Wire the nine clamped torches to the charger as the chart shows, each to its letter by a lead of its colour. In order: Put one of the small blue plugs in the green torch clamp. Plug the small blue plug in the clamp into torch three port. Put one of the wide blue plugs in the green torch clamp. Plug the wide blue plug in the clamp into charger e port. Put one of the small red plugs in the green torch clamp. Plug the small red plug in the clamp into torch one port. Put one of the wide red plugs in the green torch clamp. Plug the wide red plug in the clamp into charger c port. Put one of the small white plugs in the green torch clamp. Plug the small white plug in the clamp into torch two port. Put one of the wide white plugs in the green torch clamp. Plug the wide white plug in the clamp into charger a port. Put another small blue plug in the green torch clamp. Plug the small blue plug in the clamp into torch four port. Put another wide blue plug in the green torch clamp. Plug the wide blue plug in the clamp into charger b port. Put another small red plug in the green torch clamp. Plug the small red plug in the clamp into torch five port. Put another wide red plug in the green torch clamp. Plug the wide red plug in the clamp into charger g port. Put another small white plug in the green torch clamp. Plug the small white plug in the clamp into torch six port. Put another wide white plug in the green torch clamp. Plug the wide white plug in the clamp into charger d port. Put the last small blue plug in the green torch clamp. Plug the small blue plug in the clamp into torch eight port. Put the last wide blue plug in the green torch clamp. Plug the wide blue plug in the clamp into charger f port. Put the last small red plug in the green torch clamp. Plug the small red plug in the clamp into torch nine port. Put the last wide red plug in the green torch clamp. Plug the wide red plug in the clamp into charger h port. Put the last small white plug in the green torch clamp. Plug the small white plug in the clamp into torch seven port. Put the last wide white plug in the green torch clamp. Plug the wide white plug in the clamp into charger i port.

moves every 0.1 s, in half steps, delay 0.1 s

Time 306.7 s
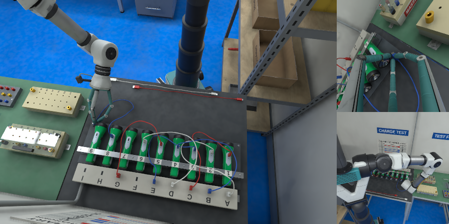C565 R419689326477565428504575566009t500487697i509505697m492504697e396560384

R502508526473492484500
hold
hold
R502498502498500500500
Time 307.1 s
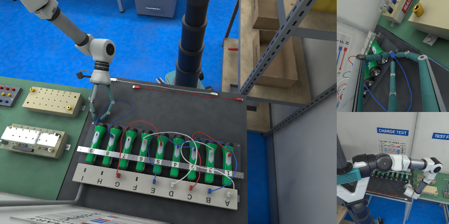C565 R419690329486554417509584553023t500482700i515509699m484509699e396567389

hold
hold
hold
R506504504500504500500t500502500i499499500m501499500
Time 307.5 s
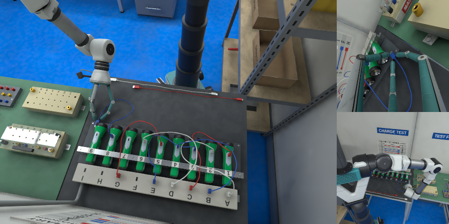C565 R419690330486553416509585552023t500482700i515509699m484509699e396568389

R508510505500506500500t500506498i494496498m507496498
R508516503t500502500i499499500m501499500
R504516502t500502499i498499499m502499499
R502512500t500505499i494497498m506497498
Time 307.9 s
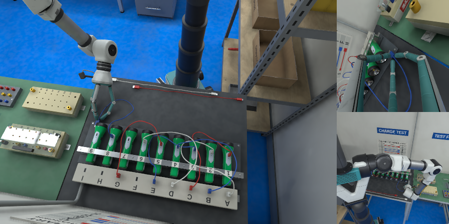C565 R420692330484553417510585552016t500485699i513507699m487507699e396571391

Rt500499501i501501501m499501501
hold
Rt500500501i502501502m498501502
Rt500505500i498499501m502499501
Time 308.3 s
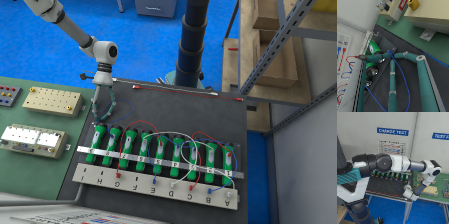C565 R420693330484553417510585552014t500485700i511506699m489506699e396572391

Rt500506500i497499501m503499501
Rt500505500i496498500m504498500
R502498500t500499500i495498500m505498500
Ri495498500m505498500
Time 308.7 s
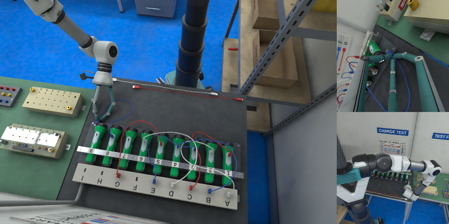C565 R420693330484553417510585552006t500491700i508504700m492504700e396572391

Rt500504499i497499499m503499499
Rt500509497i492496496m508496496
Rt500512496i488494494m512494494
R502492506t500508497i491495496m509495496
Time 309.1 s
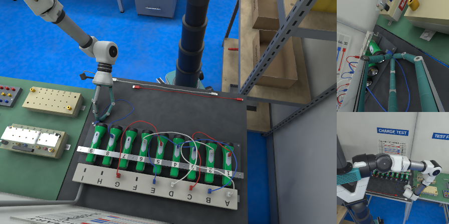C565 R420693330484553417510585552001t500493698i507502699m493502699e396572391

R503488512t500507498i490496496m509496496
R505482520t500507498i489496496m511496496
R506476522t500507498i487495495m512495495
R506470526t500507498i487494495m513494495
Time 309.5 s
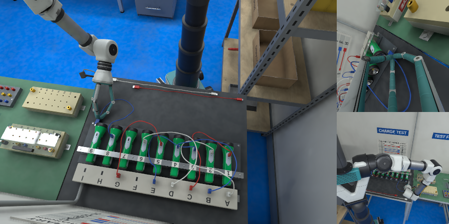C565 R420691332484553417510585552000t500496698i507502699m494502699e396570391

R506470524
R505476520t500506498
Rt500506498i488494495m512494495
hold
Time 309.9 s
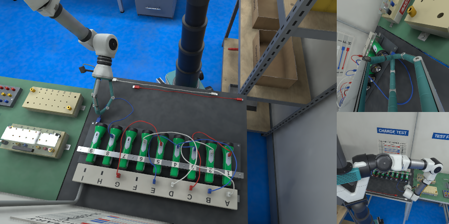C565 R421687335484553417510585552000t500497698i505502699m495502699e396567390

R502496502
Rt500508497
hold
R502498498500502500500t500504499i492495497m509496497
R505500490500510500500t500501500i496498498m504498498
R510502477500520500500
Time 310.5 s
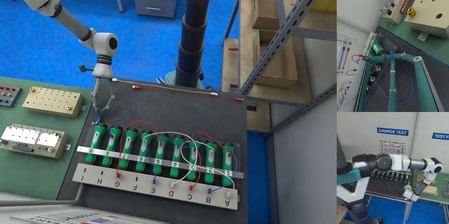C565 R421687335484553417510585552000t500496698i506503699m494503699e395567390

R514502469500528500500m505498498
R513504465500530500500i495498498
R510506469500522502500
R506510475t500501499m505498498
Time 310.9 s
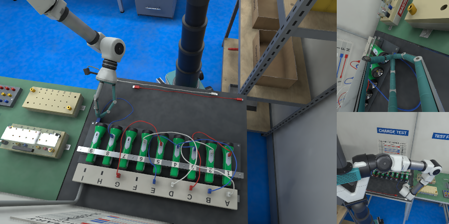C565 R422688331473553420517585550000t500496699i506503699m494503699e396571391

R501508484t500497500i499500499m502500499
R501504492500502500500t500491501i505503500m495504500
Rt500487501i509506500m491506500
hold
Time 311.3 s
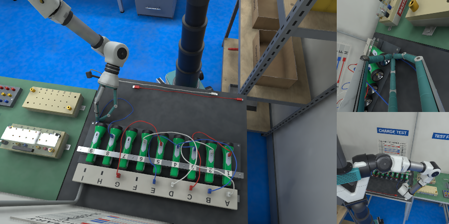C565 R422689328470553421519585550007t500489699i508505699m492505699e397574392

Ri506504501
R500498502t500498500i505504501m497502500
R492498503t500494500i509506501m494503500
R486496503i510507501
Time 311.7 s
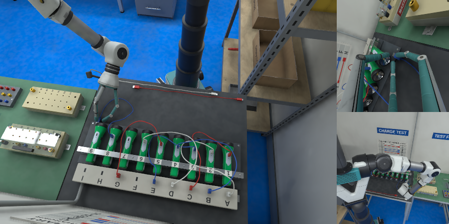C565 R422689328470553421519585550026t500480699i516508699m483510699e397574391

Ri509507501
R494494502i502501500m499500500
R500486502i498498500
R502478502t500502500i498498500m502499500
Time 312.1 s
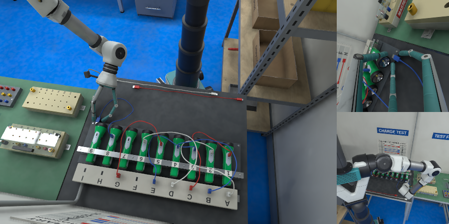C565 R420689328470553421519585550037t500476699i524514700m479512699e397573391

R508478499t500504500i495497500m504498500
R514484497t500504500i495498500m504498500
R516492499t500504500i495498500m503498500
Ri497498499m503498499
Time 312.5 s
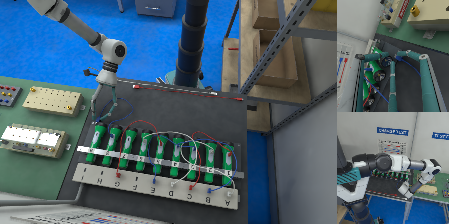C565 R421686328470553421519585550027t500480699i518511700m483510699e396571390

Rt500506498i492495497m508495497
Rt500500501i499499500m500500501
Rt500498501m498502501
Rt500497501
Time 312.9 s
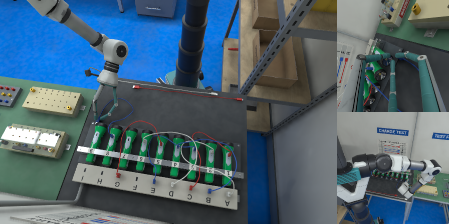C565 R422686328470553421519585550019t500483699i514508698m487507699e397571390

R500498500502498500500t500498500i502501501m498501500
R494496502508490497500t500499500
R486494505518480495500
R482494505524472494500
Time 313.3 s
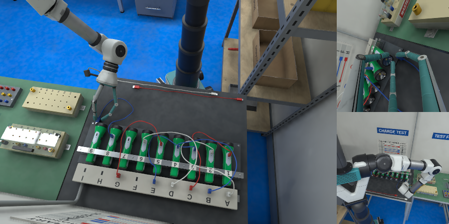C565 R421686328472555421518584552024t500481700i516509700m484509699e396570390

R482496505528470494500
R488504501526472494500
R492510497522476494500
R496514496
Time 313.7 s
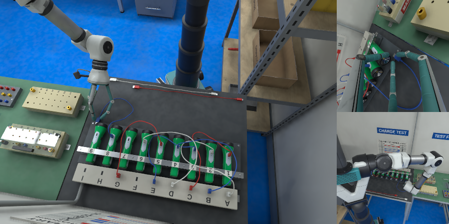C565 R420687329486566426512575565024t500481700i516509700m484509699e396557383

R498516498
R502518500504496500500
R502518500
hold
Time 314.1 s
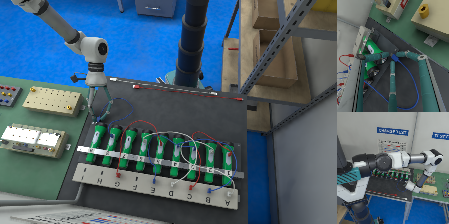C565 R419690328490569429509572569024t500481700i516509700m484509699e396555381

hold
hold
Rt500503500i497498500m502499500
Rt500505500i495497500m504498500
Rt500505500i495497500
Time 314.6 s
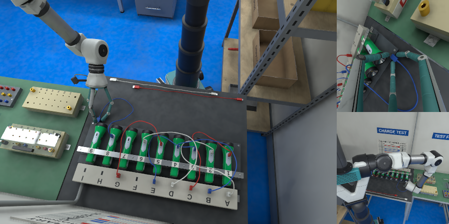C565 R419692328490570429509572569023t500482700i516509700m484509699e396556382

Rt500505500i495497500m504498500
Rt500505500i499500499m500501500
Rt500505500m500501500
Rt500505500
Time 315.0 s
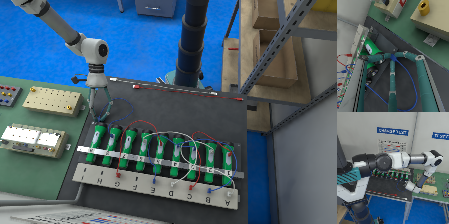C565 R419692328490570429509572569014t500489700i512506700m486508700e396556382

Rt500501500i498500500m502499500
Rt500504498i493496497m507496497
Rt500506497i489494496m511494496
hold
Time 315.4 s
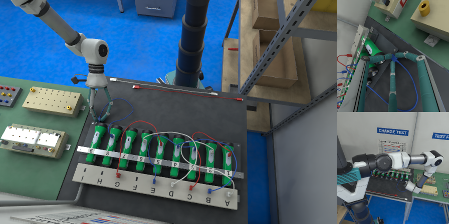C565 R419691328490569429509572569012t500492699i512507700m486507700e396556382

R502490502m510497497
R502480500502502500500i490497497
R502470494514504499500t500503499
R501468486524506496500
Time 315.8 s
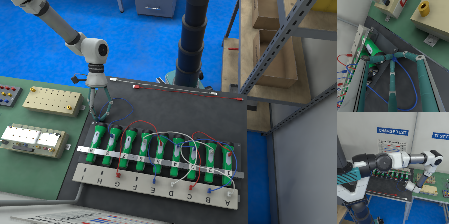C565 R419691328490570429509572569009t500494698i512505699m487506699e396555382

R503474486524504496500
R503482492i489498497m510498497
hold
Ri490498497
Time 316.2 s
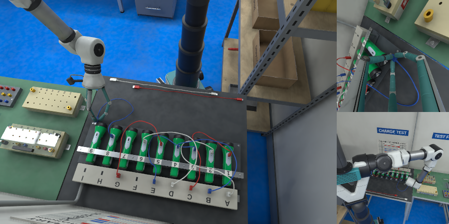C565 R419687327490577438512563576009t500495698i512505699m487507699e398545376

Rt500502500m510498497
hold
R502500500496500500500t500501500
R500512496484502503500m510498497
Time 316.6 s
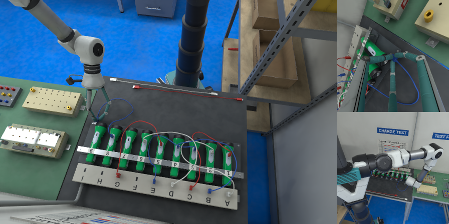C565 R419687327490578438512563577009t500495698i512506699m487507699e398545376

R497526492470502504500i489498497
R497528490470502504500
R497524490i492499498m508499498
Rt500501500i497499499m503499499
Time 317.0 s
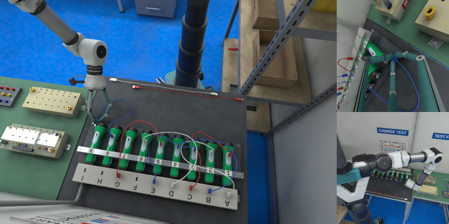C565 R419690325488571430512571570009t500495698i512506699m487507699e396554380

Rt500499500i501500500m499500500
Rt500498500i501501500
Rt500498500i501502500m498502500
Rt500497500i502502500m498503500
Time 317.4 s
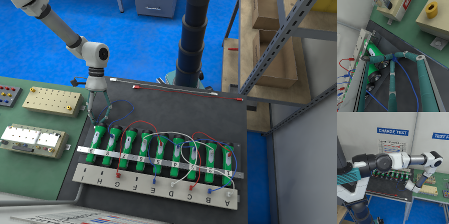C565 R418691324488567427511574566011t500493699i513505699m486506699e396558382

Rt500493500i505505500m494506500
Rt500490500i507506500m493507501
Rt500492501i507507501m492508502
Ri506507501m492508502
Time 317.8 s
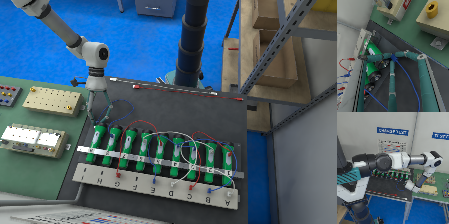C565 R418691323488567427511574566020t500486699i515507698m484507698e396558383

Ri505507502m493508503
R502494504i505507502m493509503
R503490508500500500500i501504502m498505502
R503492516492500503500i498501501m503501501
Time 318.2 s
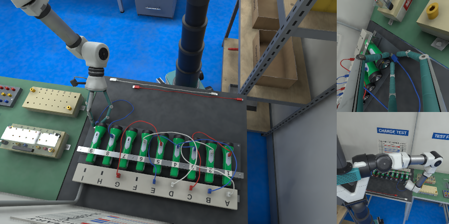C565 R418690323488567427511574566028t500481700i519510699m480510699e396558382

R506498526482500503500t500505499i495498499m505498499
R508502531472500506500t500508498i491495497m509495497
R511502533468498504500i492495497m508495497
R508502525476498504500t500496501i502501501m499500501
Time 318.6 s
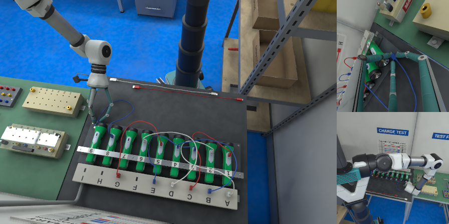C565 R419690327487558420509581557012t500489698i511507697m488507697e396564387

hold
hold
hold
hold
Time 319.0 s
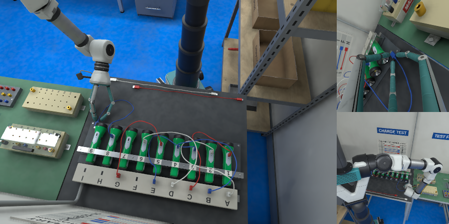C565 R420690328487553416508585553022t500482699i515509699m485509699e396568389

R504504502500504500500t500501500i499499500m501500500
R506510502500508500500t500504499i496497499m504498499
R506516500t500502500i499499500m501500500
R504516498500506500500t500502499i498499499m503499499
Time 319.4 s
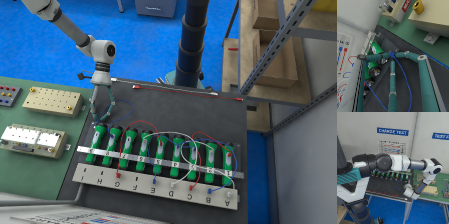C565 R420691329484553417510585552017t500485699i513507699m487508699e396570390

R502512498t500506498i493496498m507496498
Rt500501500i499499500m501499500
Rt500503499i496498499m504497499
Rt500496502i502501502m498501502
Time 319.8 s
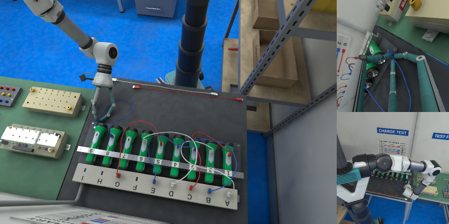C565 R420693328483553417511585552010t500488698i510505698m491505698e396572391

Ri499500502m501500502
Ri499500502m501499502
Rt500499500i497499501m503499501
Ri495498500m505498500
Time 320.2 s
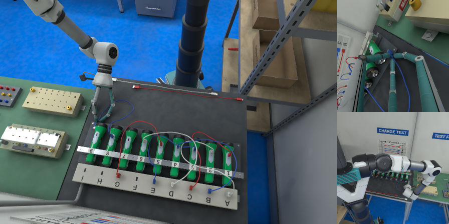C565 R420693328483553417511585552010t500485700i509504700m492504700e396572391

Ri495498500m505497500
Ri495497500m505497500
Ri499500499m506497499
Rm507496499
